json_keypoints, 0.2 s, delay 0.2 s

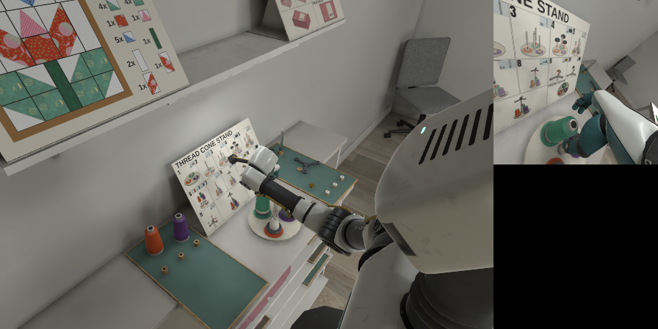R 464 -591 156, 0 -1 -100, 29 -96 1, 59, tips 15 10 124, 24 84 126, 6 84 125, -10 40 65, -21 39 59. Base. Camera 77 228 941, 38 -70 -61, -87 -49 1
{"arm": {"points": [463.6, -590.5, 276.2, 452.2, -553.5, 155.9, 475.5, -629.1, 156.5], "thumb": [14.5, 10.0, 124.2], "index": [23.9, 83.9, 125.5], "middle": [6.1, 84.4, 125.1], "ring": [-9.9, 40.1, 64.7], "little": [-21.2, 38.7, 59.5]}, "base": [0.0, 0.0, 0.000]}

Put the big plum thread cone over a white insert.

{"arm": {"points": [492.8, -536.7, 295.4, 469.8, -507.6, 174.5, 512.6, -575.0, 176.5], "thumb": [14.7, 9.5, 124.2], "index": [23.9, 84.2, 125.5], "middle": [6.0, 84.7, 125.1], "ring": [-9.9, 40.1, 65.8], "little": [-21.0, 38.8, 59.1]}, "base": [0.0, 0.0, 0.001]}
